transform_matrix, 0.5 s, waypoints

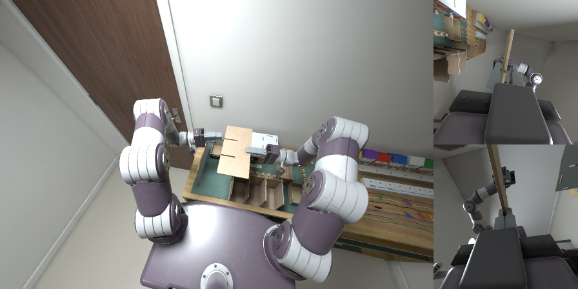R 405 -56 411, -1 100 0, 0 0 -100, 5. L 459 93 410, 26 -97 0, 1 0 100, 24. Base. Camera 16 14 965, 58 12 -81, 20 -98 0
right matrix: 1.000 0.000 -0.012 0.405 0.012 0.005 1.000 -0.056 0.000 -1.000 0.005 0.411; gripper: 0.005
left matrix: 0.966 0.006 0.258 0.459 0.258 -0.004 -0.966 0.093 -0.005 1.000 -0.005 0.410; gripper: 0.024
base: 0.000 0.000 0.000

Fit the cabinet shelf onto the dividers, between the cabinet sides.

right matrix: 1.000 0.001 -0.011 0.405 0.011 0.008 1.000 -0.055 0.001 -1.000 0.008 0.411; gripper: 0.000
left matrix: 0.967 0.007 0.255 0.458 0.255 -0.003 -0.967 0.098 -0.006 1.000 -0.005 0.410
